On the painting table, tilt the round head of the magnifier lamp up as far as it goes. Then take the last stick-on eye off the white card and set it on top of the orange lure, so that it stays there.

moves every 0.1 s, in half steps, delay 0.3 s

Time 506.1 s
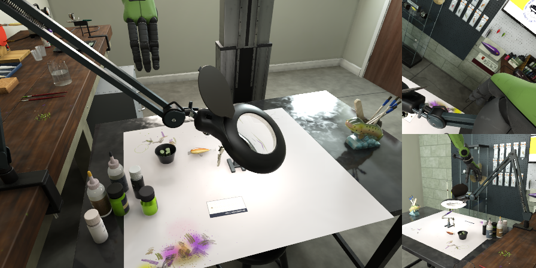C536 R471549389500600500519500402096t515488623i521606624m504606625r487607622e462448463

hold
R503500512496498499500
R510500531487496501500
R516498553478492499500
R523498571471488499500
R531500574468486500500
R537504566468486500500
R545510557467486501500
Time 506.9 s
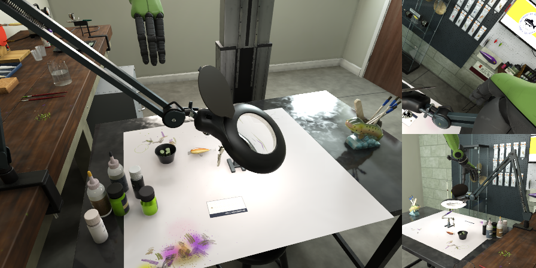C536 R475548398500599485524485404096t515488623i521606624m504606625r487607622e449452476

R552516547468486504500
R558522539469486505500
R563528533469486505500
R569532524469488505500
R570536518471490506500
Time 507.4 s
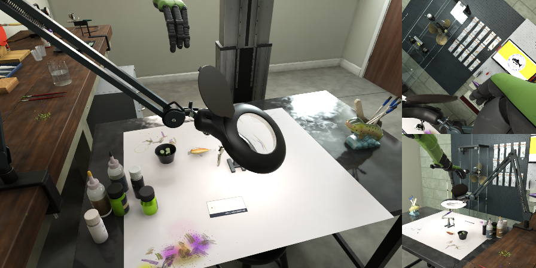C536 R487551412502590456537459417096t515488623i521606624m504606625r487607622e434490506

R571538514473492507500
R573544511473494507500
R573550511474498506500
R571562507474500506500
R569574503474504506500
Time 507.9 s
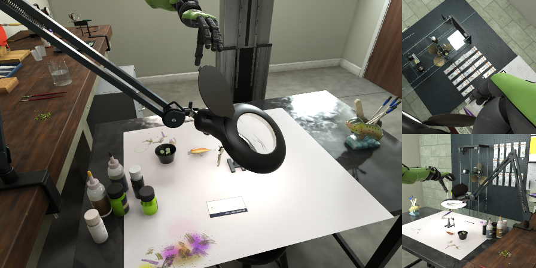C536 R506560416502575434546441434096t515488623i521606624m504606625r487607622e457536527

R561584497476506503500
R552590493479508502500
R537582492483506500500
R525566493488504499500
R511540495
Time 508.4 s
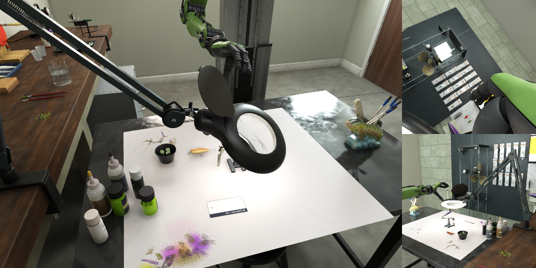C536 R524580415496558418546429447096t515488623i521606624m504606625r487607622e495557536

R503516500
R499502502500500500500
hold
Rt504500500i500499500m500499500r500499500
Rt518509501i501500500m500487501r500492501
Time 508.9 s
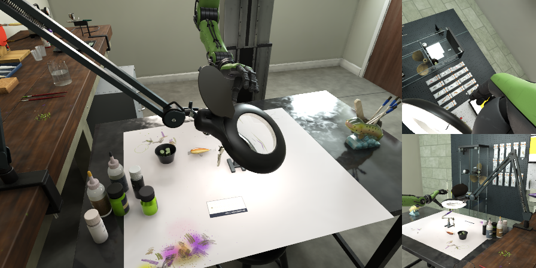C536 R527590414494553415545426450096t515488623i521606624m504606625r487607622e504559534

Ri500499500m500487501r500492501
Rt513511500i500497501m500489500r500492501
Rt508507499m500494499r500494500
Ri500497500m500497499r500495500
Rr500496499
Rt503500499i500498500r500496499
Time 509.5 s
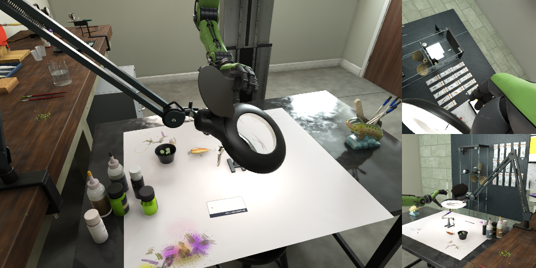C536 R527590414494553415545426450085t533498624i521603625m504593626r488598623e503559534

Rt503500499i500494500
Rt504500499i500494501
Rt506500499i500494500
Rt508500498i500495500
Rt509500498
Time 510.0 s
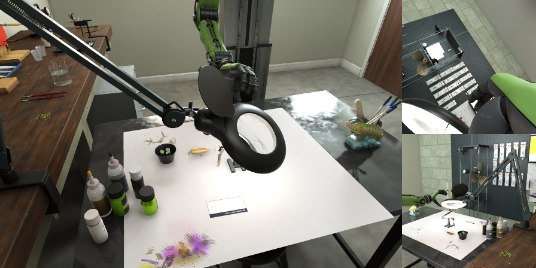C536 R527590414494553415545426450078t539501622i521597625m504591625r488591622e503559534

Rt509500498
R503506490t509500497
R508518471502502501500t509501497
R513528458502504501500t509501496
R518532451502504501500t509501496
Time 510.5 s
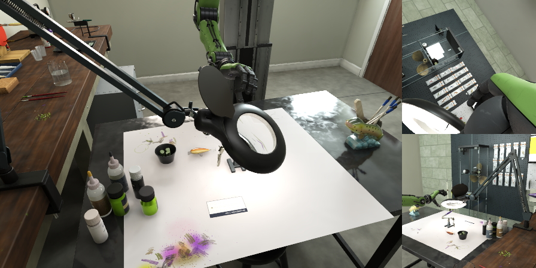C536 R527590414494553415545426450075t552501620i521591625m504591625r488591622e504559533

R515532454t509501496
R513528460503502500500t507501497
R509518474
R503508490
R500502500502500501500
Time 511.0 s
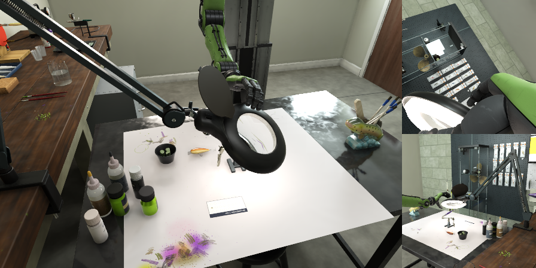C536 R531598402491554416544426448073t566503614i521591625m504591625r488591622e510561519

hold
Rt500501500i500499500m500499500r500499500
Rt497516502i500486500m500489500r500487500
Rt495524504i500486500m499493503r497490502
Rt493529502i500487500m499486498r497485499
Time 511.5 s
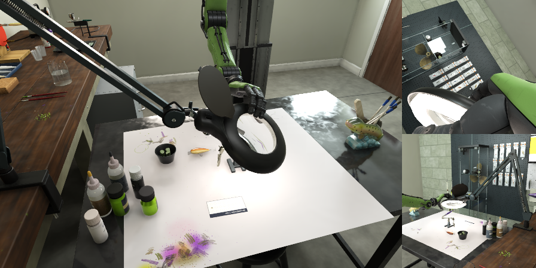C536 R531599400491555417544427447073t569503613i521591625m504591625r488591622e511561518

Rt493529498i500494500m500486497r499486498
Rt493529495m500486497r501486497
Rt492528493m501487496r501486497
Rt492527493m501487495
Rt493527492i500498500
